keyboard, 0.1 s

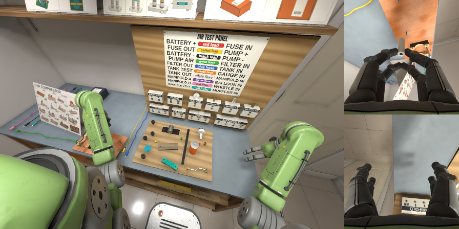R 453 594 241, 8 99 9, -99 6 15, 126, tips 18 -74 147, 18 74 147, -18 74 147, -18 -74 147. L -415 558 422, -31 93 21, -55 1 -83, 10, tips 18 12 146, 18 -14 146, -18 -6 146, -18 5 146. Base. Camera 744, 0 74 67, 100 0 0

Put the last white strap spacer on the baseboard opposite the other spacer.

L> a26 s7 q2 x10
